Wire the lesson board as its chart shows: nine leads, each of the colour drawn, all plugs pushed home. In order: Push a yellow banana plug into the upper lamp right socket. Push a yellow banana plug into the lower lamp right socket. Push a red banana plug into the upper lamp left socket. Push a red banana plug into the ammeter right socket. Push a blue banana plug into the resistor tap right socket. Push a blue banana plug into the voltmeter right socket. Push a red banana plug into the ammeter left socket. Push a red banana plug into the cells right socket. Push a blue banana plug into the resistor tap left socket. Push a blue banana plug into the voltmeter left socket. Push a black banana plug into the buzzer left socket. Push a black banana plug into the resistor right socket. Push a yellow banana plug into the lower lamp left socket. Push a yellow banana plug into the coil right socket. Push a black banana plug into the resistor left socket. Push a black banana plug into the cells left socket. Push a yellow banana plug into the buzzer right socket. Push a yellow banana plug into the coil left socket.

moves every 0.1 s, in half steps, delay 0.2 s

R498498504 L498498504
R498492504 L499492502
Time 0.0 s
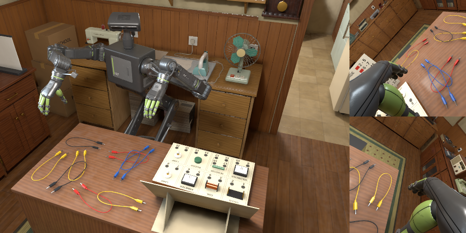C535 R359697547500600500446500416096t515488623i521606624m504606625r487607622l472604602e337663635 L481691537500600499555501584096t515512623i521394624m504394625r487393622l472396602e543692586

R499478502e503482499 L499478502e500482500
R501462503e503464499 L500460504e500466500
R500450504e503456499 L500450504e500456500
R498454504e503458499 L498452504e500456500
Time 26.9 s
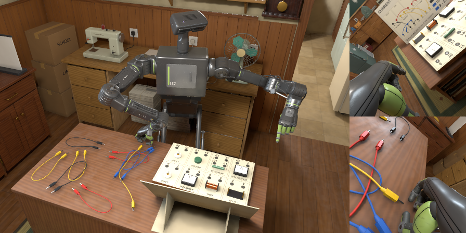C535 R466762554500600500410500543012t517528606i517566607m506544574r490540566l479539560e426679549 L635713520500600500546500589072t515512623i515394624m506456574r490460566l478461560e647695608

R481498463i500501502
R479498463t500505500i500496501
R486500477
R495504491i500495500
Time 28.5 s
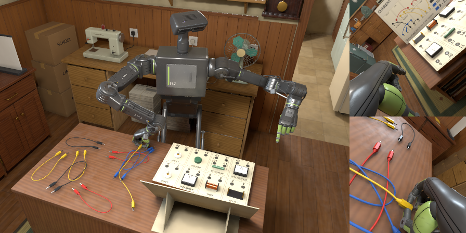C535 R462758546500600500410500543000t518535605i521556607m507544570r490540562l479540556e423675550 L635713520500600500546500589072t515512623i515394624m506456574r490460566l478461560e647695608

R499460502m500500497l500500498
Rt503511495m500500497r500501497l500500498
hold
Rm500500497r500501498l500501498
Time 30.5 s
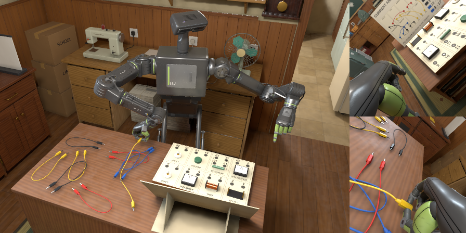C535 R463747545499600498416500554001t517535606i519556608m507545562r490542556l478542551e421668551 L628712520504600498556499583064t515507624i515400625m506456574r490460566l478461560e642706601

R501454494487566505500 L379480513493558482500t500490500i500511500
R501454492487568505500e486476511 L374478515492560483500t500489500i500512500e507464459
R503458493489568506500e486474511 L373478517489562484500t500488500i500512500e499470447
R503464493489568506500e489482510 L374480515487562485500t500490500i500512500e485486430
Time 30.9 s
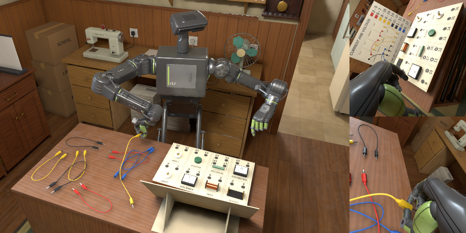C535 R463737543492599490451504587001t517535606i519556608m507545562r490542556l478542551e418664553 L603708523516598489585492552041t515492625i515417626m506456574r490460566l478461560e644699594

R502472490490568509500e489488510 L374480515486562487500t500491500i500512500e466508413
R502480490493568512500e491492507 L374478515482562490500t500491500i500505500e445520400
R502486490494568513500e493494506 L374478515482562492500t500491500i500506500e433524399
R502490490494568513500e492496508 L377480516482562492500t500497499i500507499r500500499l500500499e429514404
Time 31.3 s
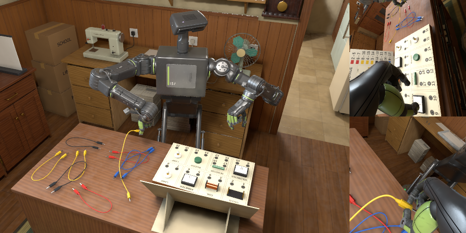C535 R463731541479597491501509600001t517535606i519556608m507545562r490542556l478542551e416661555 L576704525518594471598484509022t515480625i515431626m506456574r490460566l478461560e637699576

R502492490496568514500e491496507 L379480517481562494500t501483495i502522494m500500498r500500498l501499498e435492413
R502492490496568514500e490496509 L379480517479562498500t500494499i500505499m500501500r500500499l501500500e430488421
R500490489499568513500e490496509 L379480517480562500500t501484496i502512496m500500498r500499498l500500498
R501486487502568512500e489492510 L382482516480560502500t499506502i498488503m500500501r500500501l500500501
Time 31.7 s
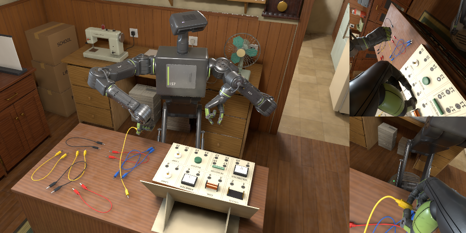C535 R464729538467594502549515586001t517535606i519556608m507545562r490542556l478542551e414660557 L549700527504587451591477466000t516466622i517446622m506456573r490460565l479461559e621699555

R501482487503568512500 L383482513478560506500
R501478487505568513500t502511495i502489493r499501500 L383482513479562508500
R501478487508568512500 L385482513481562509500
R499476487509568510500e484488517 L386482511482560512500
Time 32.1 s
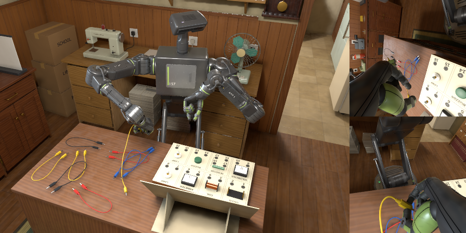C535 R464726536465590524584520550001t517535606i520556608m507545562r490542556l478542551e411658560 L521697529477579443567470432011t515471624i515435625m506456574r490460566l479461560e601699542

R499476487509568510500e482484521 L386482511484560513500
R498474488511570509500e479488524 L387482510485560515500
R498474488513568506500e475490526 L393488510485556515500e428480484
R497474488511568505500e474490530 L405496513485548513500e442478488
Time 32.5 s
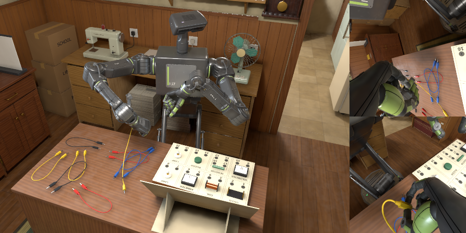C535 R464720533477585547597525503000t517535606i522556607m507545562r489543556l478542551e407656564 L494693532445568452533465413012t515473624i515435625m506456574r490460566l479461560e580698536

R498474488514568504500e470502535 L432512516492530509500e455496498
R498474490514568502500e466510538 L459524519
R498476490513566501500e470502539 L484518513499502502500
R499476493513560501500
